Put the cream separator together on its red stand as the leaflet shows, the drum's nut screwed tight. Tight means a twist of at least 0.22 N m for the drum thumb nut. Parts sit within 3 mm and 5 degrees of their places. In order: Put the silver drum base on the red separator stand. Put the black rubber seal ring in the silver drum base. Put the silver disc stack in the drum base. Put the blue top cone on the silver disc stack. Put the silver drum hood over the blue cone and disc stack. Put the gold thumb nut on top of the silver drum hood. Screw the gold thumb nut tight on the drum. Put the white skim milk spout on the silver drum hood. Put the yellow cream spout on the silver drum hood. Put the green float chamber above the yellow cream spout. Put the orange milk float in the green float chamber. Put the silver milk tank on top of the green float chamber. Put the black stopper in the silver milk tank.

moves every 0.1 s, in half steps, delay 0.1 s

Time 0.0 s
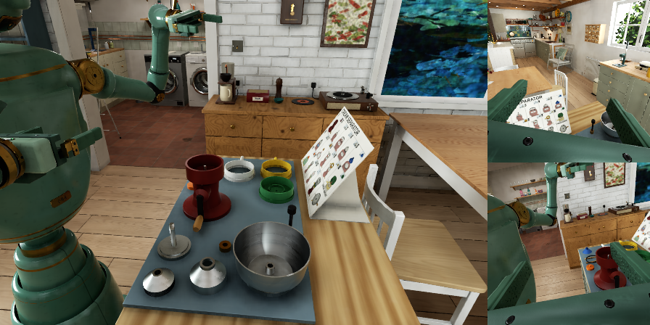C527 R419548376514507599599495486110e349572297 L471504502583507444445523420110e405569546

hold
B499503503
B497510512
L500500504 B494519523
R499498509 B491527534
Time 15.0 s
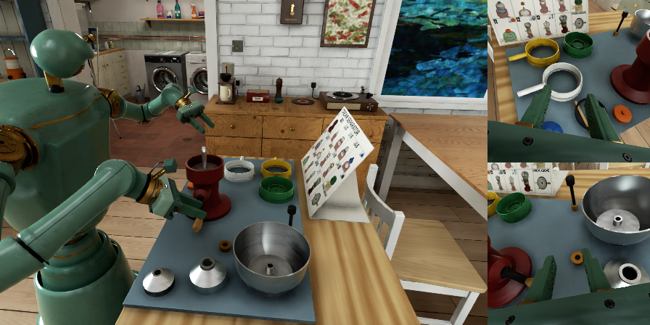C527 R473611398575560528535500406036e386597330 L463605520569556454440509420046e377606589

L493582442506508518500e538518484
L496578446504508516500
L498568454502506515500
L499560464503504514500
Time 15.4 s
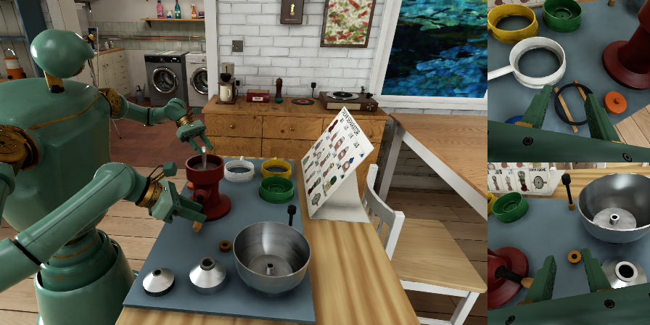C527 R473611398575560527534500406036e386597330 L462623508559566453435503424046e385611584

L501550475503504511500
L503538483503504507500
L501520491
hold
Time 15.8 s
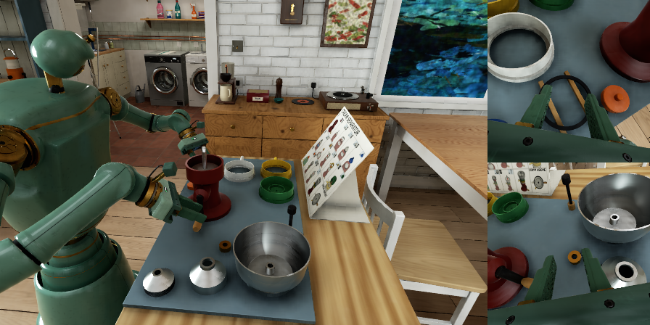C527 R473611398575560527534500406036e386597330 L462633503553571453433500426046e388615581

L497500501499500502500
hold
hold
L500498500
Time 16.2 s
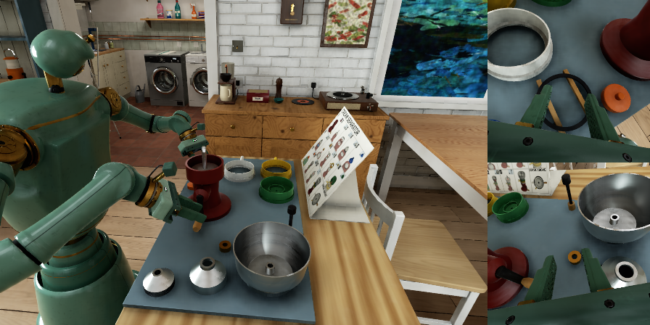C527 R473611398575560527534500406036e386597330 L462633503552571452433500426046e388615581

hold
L502506497
L509518494
L510524492501500498500
L505524496
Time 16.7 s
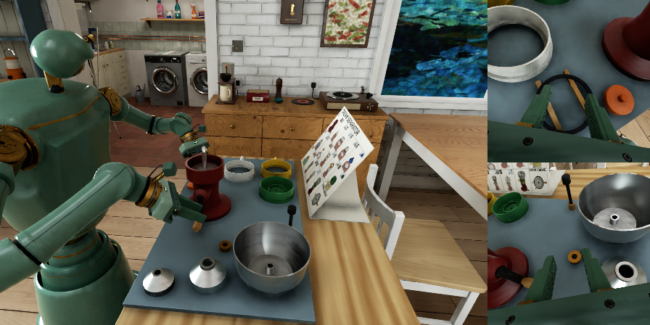C527 R473611398575560527534500406036e386597330 L464636502552571453433500426046e388617579

L501518498
hold
hold
hold
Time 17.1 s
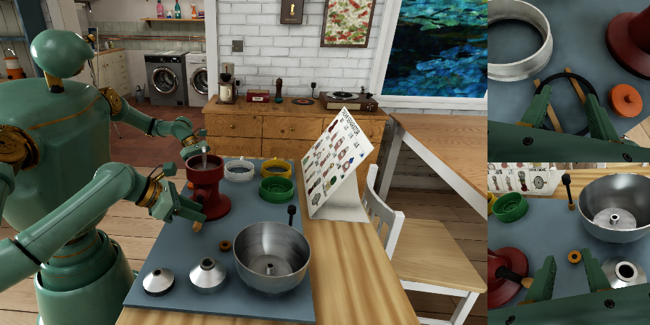C527 R473611398575560527534500406036e386597330 L464639501553571453433500426046e387618579

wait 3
L497498501
hold
L500498500
hold
L500498500500500500514
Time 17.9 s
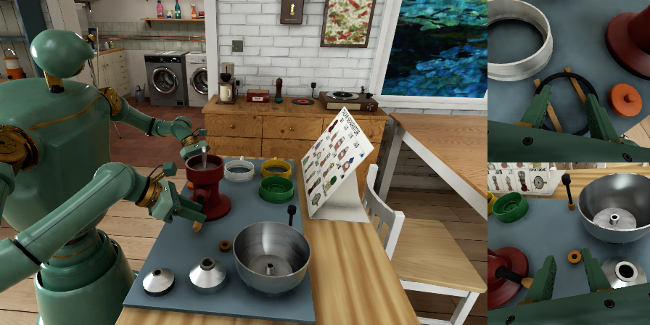C527 R473611398575560527534500406036e386597330 L464639501553571453433500426046e387618579

hold
hold
hold
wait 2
L498480499
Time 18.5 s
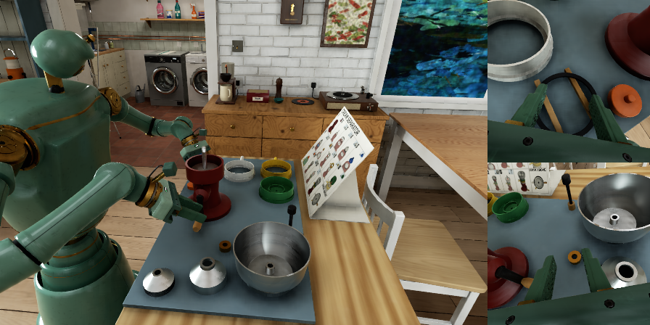C527 R473611398575560527534500406036e386597330 L464638501553571453433500426059e387618579

L498460499
L499440497
L501424491
L502410482
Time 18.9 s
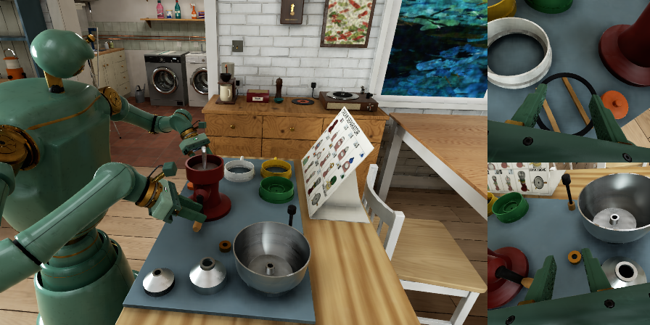C527 R473611398575560527534500406036e386597330 L464626501553571453433500426059e393614579

L503400472
L503398460
L504400448
L505408438
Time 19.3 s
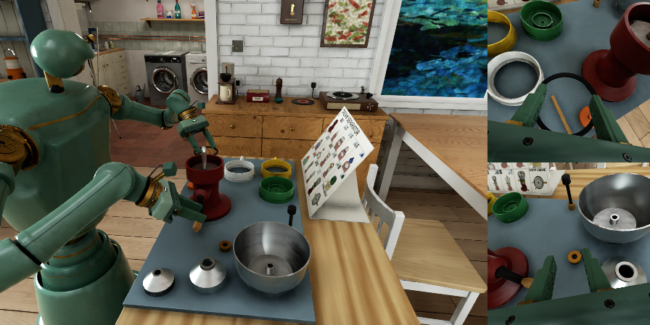C527 R473611398575560527534500406036e386597330 L465605492553571453433500426059e411606573

L508412430
L509418421e585434435
L507426415498500499500e574418437
L508432411e564414434
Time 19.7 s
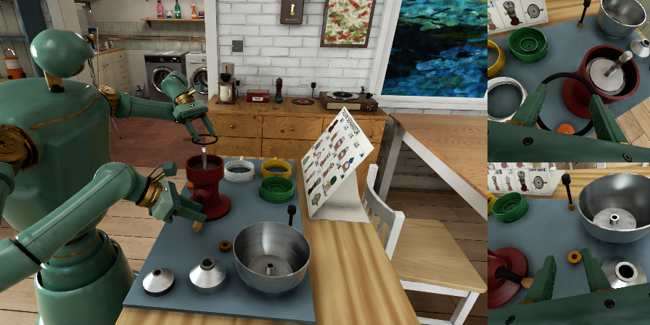C527 R473611398575560527534500406036e386596331 L467588476553571453433500425059e430591560

L509438409e554418430
L510450403e544424424
L507470404e532438428
L505516430e515478456
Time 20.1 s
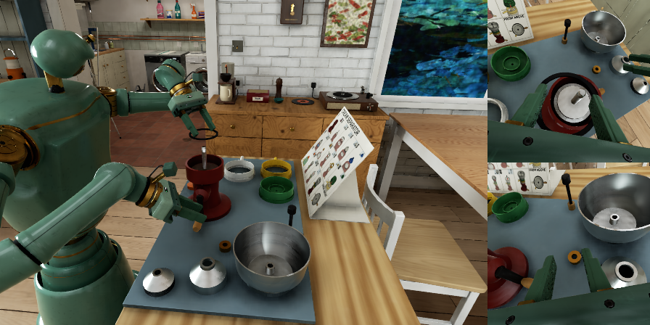C527 R473611398575560527534500406036e386597331 L469578455553571453433501425059e440574544

L504560467e503524488
L502574489e496534510
L501566498e492528516
L498550499
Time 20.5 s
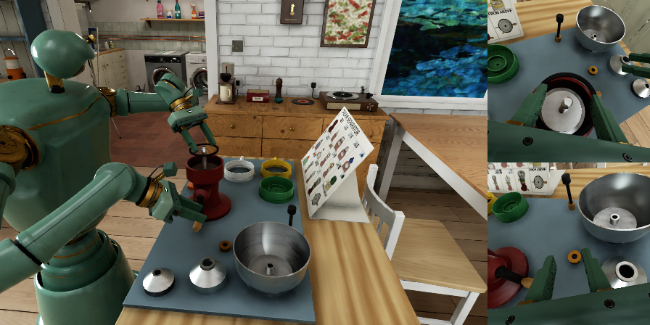C527 R473611398575560527534500406036e386597330 L470591451553571453433500425059e440579544

L497536501
L499520502
L499506502
hold
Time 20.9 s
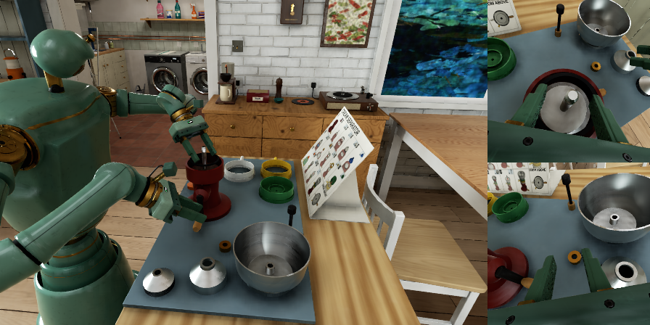C527 R473611398575560527534500406036e386597330 L470596451553570453433500426059e439582545

hold
hold
L500508500
L498520499
L497526501502500501500
